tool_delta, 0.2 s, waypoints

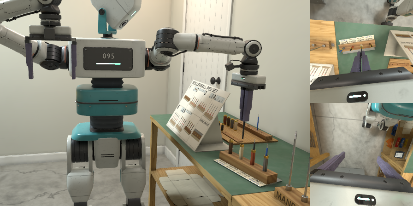R -347 135 1039, 0 100 0, 98 0 20, 128. L 348 283 1111, 0 100 0, -46 0 89, 5. Base. Camera 486, 1 21 98, 100 -3 0

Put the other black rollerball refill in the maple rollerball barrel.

L500500516500500500495 B500500500
